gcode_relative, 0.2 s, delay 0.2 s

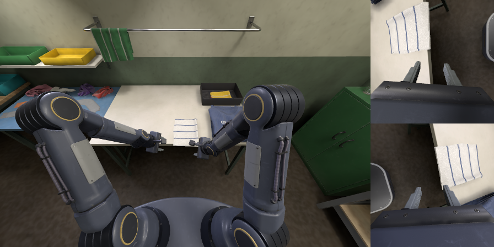R 442 -69 921, 43 30 -85, 91 -15 40, 52. L 478 141 921, 40 -32 -86, -87 16 -47, 55. Base. Head 0 49. Camera 51 0 1603, 66 0 -75, 0 -100 0

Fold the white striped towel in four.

T1 G91 G1 X6.4 Y-4.8 Z-12.3 A0.5 B-5.1 C3.3 S55.0
T2 G91 G1 X0.1 Y-13.3 Z-12.2 A-1.3 B-5.0 C3.0 S54.9
